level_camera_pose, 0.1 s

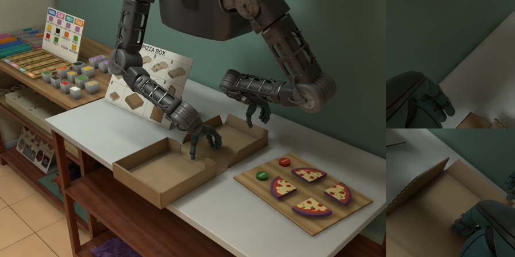R 36 918 1481, 3 100 0, 68 -2 73, 96, tips 15 -9 122, 21 104 125, 4 106 125, -13 105 121. L 245 852 1578, 6 100 5, -87 7 -48, 49, tips 15 -15 124, 21 -79 125, 4 -79 126, -12 -79 121. Base. Camera 1793, 0 49 87, 100 0 0
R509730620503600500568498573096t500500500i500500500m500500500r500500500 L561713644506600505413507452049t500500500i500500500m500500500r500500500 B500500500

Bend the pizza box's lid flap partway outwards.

R508732620499600499568502573085t498504501m501486503 L561713648509599508422512439050r500500501
